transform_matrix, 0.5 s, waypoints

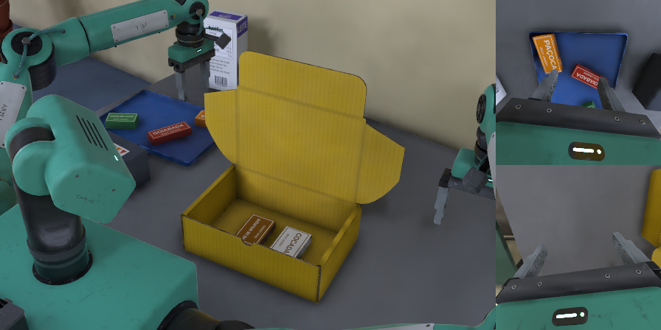R 453 -482 216, 0 0 -100, 0 100 0, 110. L 735 239 143, 0 -1 -100, -98 19 0, 67. Base. Camera -353 -522 838, 72 40 -57, 49 -87 0
right matrix: -1.000 -0.001 -0.002 0.453 -0.001 1.000 0.001 -0.482 0.002 0.001 -1.000 0.216; gripper: 0.110
left matrix: -0.192 -0.981 -0.004 0.735 -0.981 0.192 -0.009 0.239 0.010 0.002 -1.000 0.143; gripper: 0.067
base: 0.000 0.000 0.000

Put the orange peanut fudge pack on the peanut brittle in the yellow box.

left matrix: 0.084 -0.996 0.003 0.807 -0.996 -0.084 -0.001 0.243 0.001 -0.003 -1.000 0.094
